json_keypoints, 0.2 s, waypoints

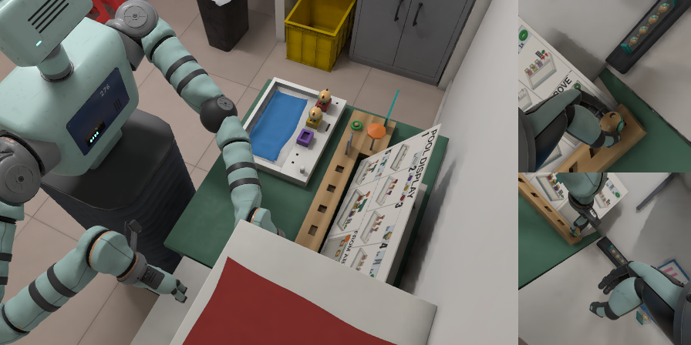R 424 -264 151, 0 0 -100, 100 0 0, 24, tips 12 21 104, 18 58 105, 4 58 105. L 633 -91 53, 0 0 -100, -100 -2 0, 30, tips 13 -17 105, 18 -60 106, 3 -58 106. Base. Camera 755 -372 1056, -27 43 -86, 90 44 -6
{"right": {"points": [424.6, -264.1, 271.0, 402.2, -264.0, 151.0, 446.7, -264.0, 150.9], "thumb": [12.4, 20.7, 104.3], "index": [17.7, 57.8, 105.3], "middle": [3.6, 57.7, 105.1]}, "left": {"points": [633.2, -90.7, 173.2, 608.0, -91.0, 53.3, 657.6, -90.1, 53.1], "thumb": [12.8, -16.8, 104.6], "index": [17.8, -59.6, 105.6], "middle": [3.2, -58.5, 105.5]}, "base": [0.0, 0.0, 0.000]}

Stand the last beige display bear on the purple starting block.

{"right": {"points": [424.3, -264.1, 271.0, 401.9, -264.1, 151.0, 446.8, -264.1, 151.0], "thumb": [13.0, 19.9, 104.2], "index": [17.5, 57.9, 105.5], "middle": [3.7, 58.0, 105.7]}, "left": {"points": [633.1, -90.9, 173.1, 616.0, -91.0, 53.2, 649.3, -90.4, 53.0], "thumb": [13.8, -28.8, 102.5], "index": [17.9, -53.6, 104.6], "middle": [3.2, -57.5, 104.5]}}
